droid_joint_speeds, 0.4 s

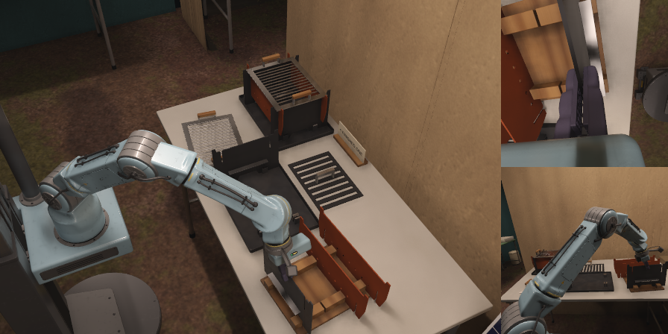R joints 52 46 14 75 -45 55 -136, 515 -494 153, 6 -33 -94, -99 -11 -3, 3. Torso joints 473. Base. Camera 161 -1140 1300, 27 65 -72, 91 -40 -2

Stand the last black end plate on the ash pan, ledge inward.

[-0.06, -0.14, 0.02, -0.22, -0.08, 0.50, -0.02, 1.00, 0.000, 0.000, 0.000, 0.000]
